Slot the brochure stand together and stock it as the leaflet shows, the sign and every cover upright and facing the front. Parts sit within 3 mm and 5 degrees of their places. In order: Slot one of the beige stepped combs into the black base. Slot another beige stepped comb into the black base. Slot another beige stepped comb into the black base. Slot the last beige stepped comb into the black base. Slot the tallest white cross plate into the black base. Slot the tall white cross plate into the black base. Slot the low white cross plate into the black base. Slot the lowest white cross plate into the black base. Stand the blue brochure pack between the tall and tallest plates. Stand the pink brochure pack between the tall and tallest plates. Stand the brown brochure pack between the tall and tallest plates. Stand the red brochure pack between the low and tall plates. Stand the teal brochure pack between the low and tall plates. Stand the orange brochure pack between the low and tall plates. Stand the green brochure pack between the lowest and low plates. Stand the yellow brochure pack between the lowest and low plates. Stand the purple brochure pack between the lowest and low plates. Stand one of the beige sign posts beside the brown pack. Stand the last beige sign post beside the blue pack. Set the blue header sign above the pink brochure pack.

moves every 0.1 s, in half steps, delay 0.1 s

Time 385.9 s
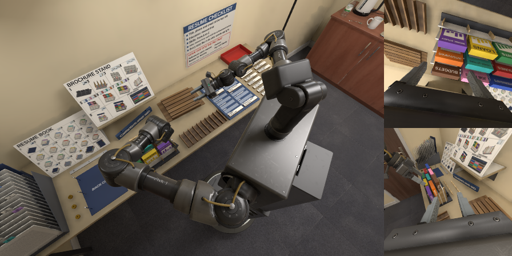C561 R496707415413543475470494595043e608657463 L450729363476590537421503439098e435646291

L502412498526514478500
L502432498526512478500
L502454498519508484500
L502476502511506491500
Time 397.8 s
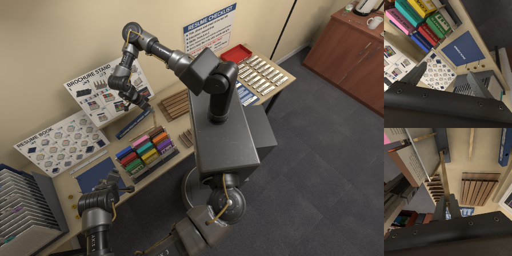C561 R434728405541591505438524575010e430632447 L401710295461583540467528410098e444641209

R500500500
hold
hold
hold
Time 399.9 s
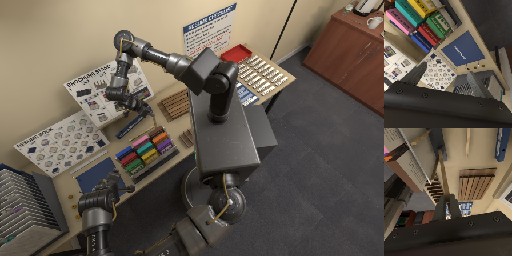C561 R434730399543588520439512579011e422634435 L401710295461583540467528410098e444641209

R494502448524500498500e465498389
R497508458518500499500e477502412
R496506478508500499500
R498502494
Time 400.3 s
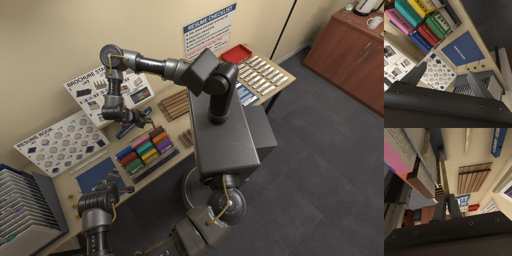C561 R432731388545582535439500579011e414632410 L401710295461583540467528410098e444641209

R500500500498500502500
R500500500
hold
hold
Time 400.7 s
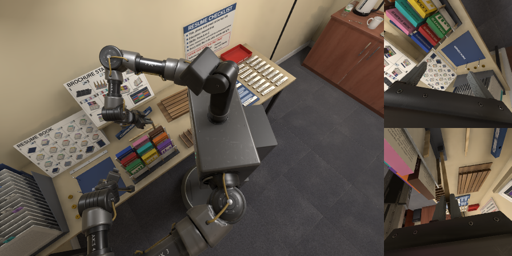C561 R432731388545582535439500579010e413632408 L401710295461583540467528410098e444641209

hold
R498500498
hold
hold
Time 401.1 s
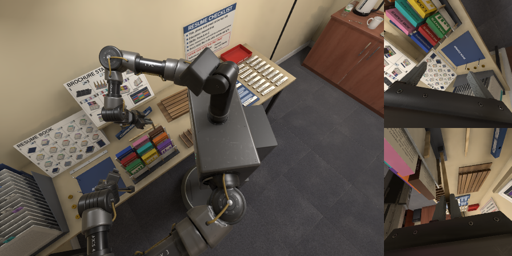C561 R432731388545582535439500579011e413632407 L401710295461583540467528410098e444641209

hold
R500514500
R500530498
R500536498
R498532498
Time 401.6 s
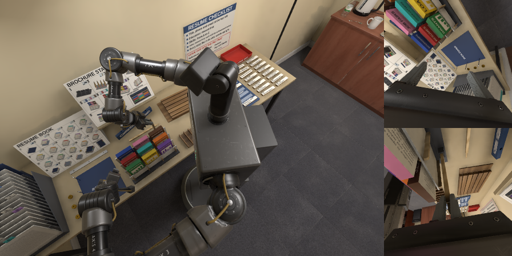C561 R432734388545582535439499579010e413635407 L401710295461583540467528410098e444641209

R500520500
R500506500
hold
hold
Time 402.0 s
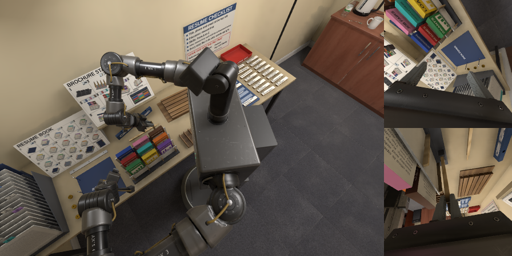C561 R432738388545582535439500579010e412638406 L401710295461583540467528410098e444641209

R500502500500500500519
hold
hold
hold
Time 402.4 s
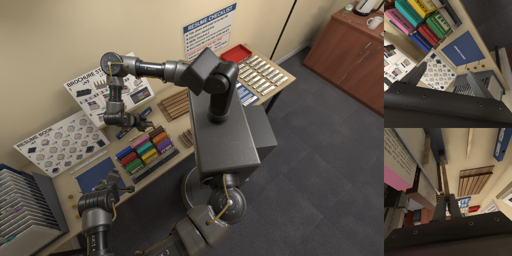C561 R432738388545582535439499579011e412638406 L401710295461583540467528410098e444641209

hold
R500498500
R500496500
R500488500
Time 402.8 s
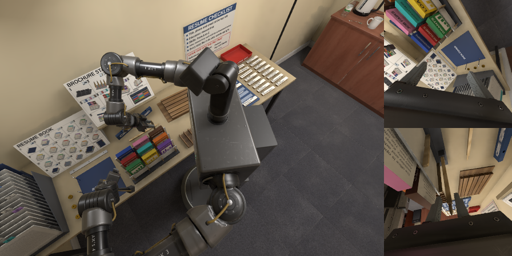C561 R432739388545582535439499579029e412638406 L401710295461583540467528410098e444641209

R500476500
R500444500
R500416500e513422509
R498412504498500504500e519408512
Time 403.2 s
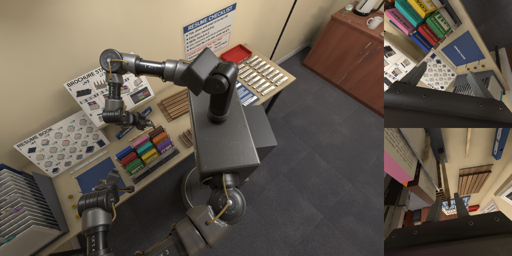C561 R432732388545582535439499579029e413633407 L400710295461583540467528410098e444641209

R495428512493500511500e527418534
R484470529482502524500e533456586
R472516548469502539500e545498637
R465550563456500554500
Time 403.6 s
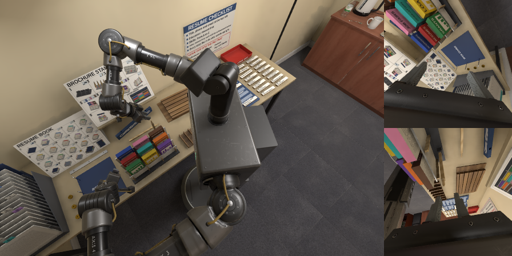C561 R430718391537588529439499580029e419618417 L401710294461583540467528410098e444641209

R469568565451500562500
R482578554451502564500
R493582541455502560500
R503578532462502553500
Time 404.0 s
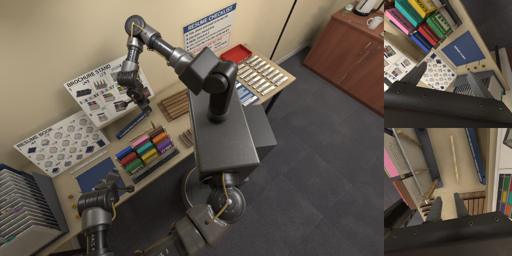C561 R424732403496600496440501580029e438630456 L400710295461583540467528410098e444641209

R508570523469502543500
R510564519475502536500
R510564519477502534500
R510568519477502534500
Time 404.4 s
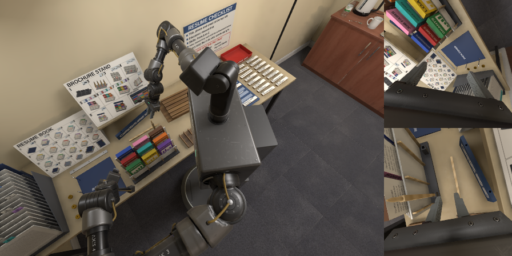C561 R425748408464589473441501581029e467650478 L401710295461583540467528410098e444641209

R510574519479502532500
R508576519481500532500
R498586520484500525500
R486592519489500517500e484586471
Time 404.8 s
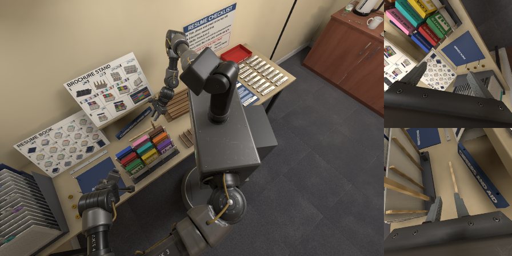C561 R427763412445574461442500582029e473662478 L401710295461583540467528410098e444641209

R479582514495498508500e498576476
R481568512e496558478
R487544507
R494522502
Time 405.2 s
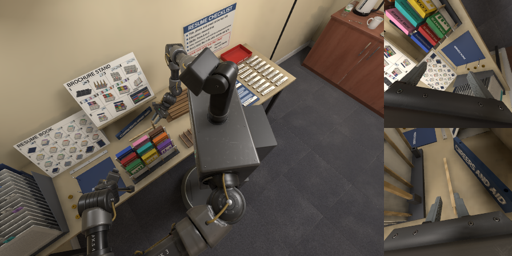C561 R422780416440567457442500581029e470677473 L401710295461583540467528410098e444641209

R498508500
hold
hold
R500500500
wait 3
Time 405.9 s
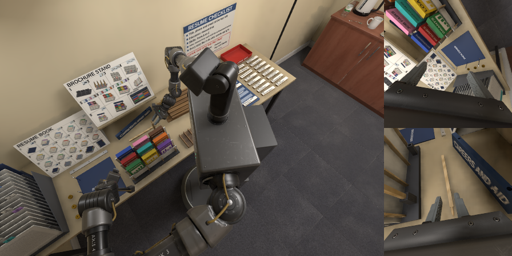C561 R422783417440567457442500581029e469679472 L401710295461583540467528410098e444641209

R500512500498500500500
R500526500
R498540500
R498548502
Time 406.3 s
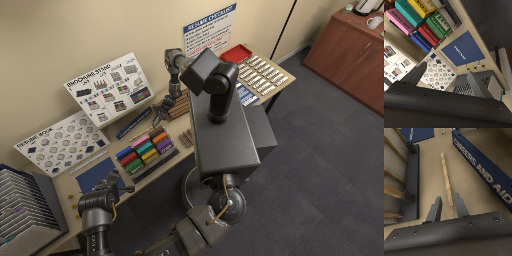C561 R421787417440567456442500581029e469682470 L401710295461583540467528410098e444641209

R500540500
R502526500
R502512500
hold
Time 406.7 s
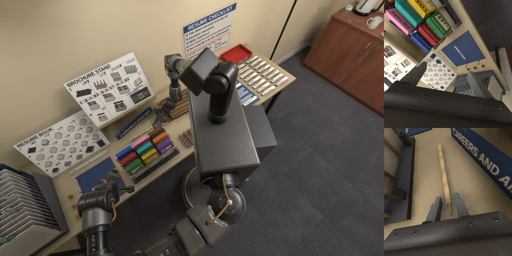C561 R421795417440567456442501581029e468689467 L401710295461583540467528410098e444641209

hold
R500500500500500500470
hold
hold
hold
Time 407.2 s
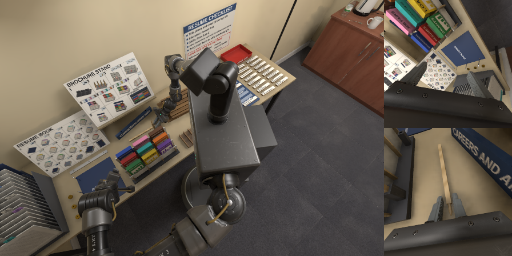C561 R421795417440567456442501581015e468689466 L401710295461583540467528410098e444641209

hold
hold
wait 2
R502490500
R508474497
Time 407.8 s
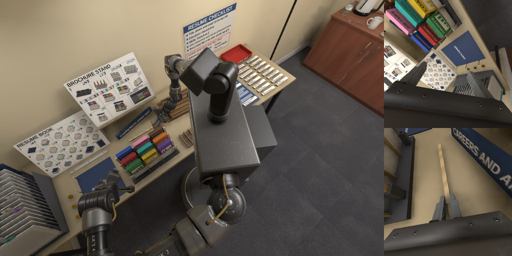C561 R421794417440567456442501581010e468689466 L401710295461583540467528410098e444641209

R518446495
R527422492
R527416488500502498500
R519422486503506492500
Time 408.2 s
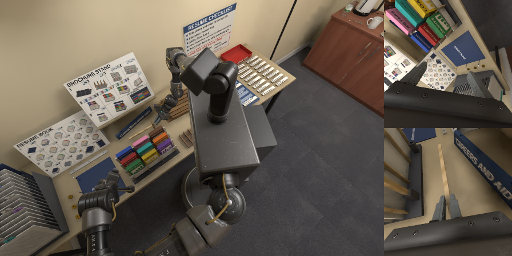C561 R426782416440567457442500582010e471681472 L401710295461583540467528410098e444641209

R503428484508518479500
R493432483511528467500
R490436481511530461500
R492438481509528461500
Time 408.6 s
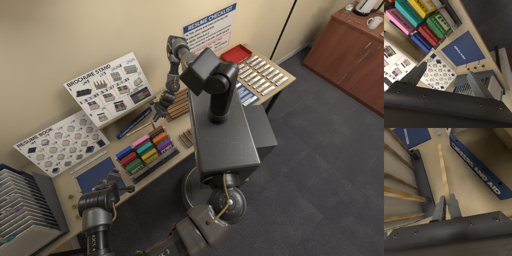C561 R426766412448580470456504590010e474667478 L401710295461583540467528410098e444641209

R493440483507528461500e440456481
R491438483507530461500e409450465
R489434485507532459500
R489434485504534455500
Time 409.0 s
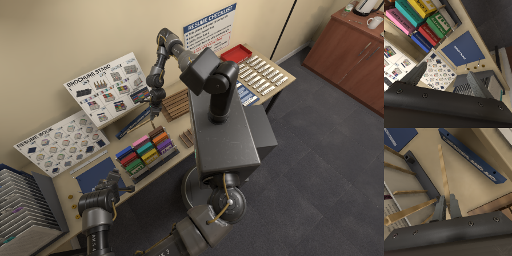C561 R425752408467593483478510597010e463657475 L401710295461583540467528410098e444641209

R488426479502538452500e409432445
R488406471497546442500e425420444 Le498500500
R489390463491552435500e446422454
R488382455480554433500
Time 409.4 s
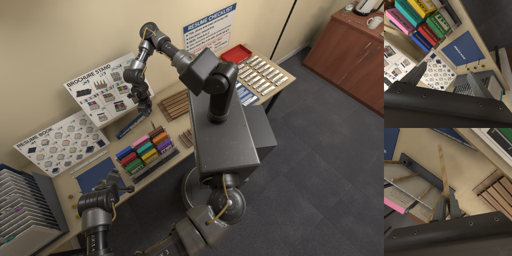C561 R423734402501599486513514598010e446643464 L401710295461583540467528410098e444641209

R484384451475554438500
R476390448471558444500
R463408445474564454500
R447438440485572469500
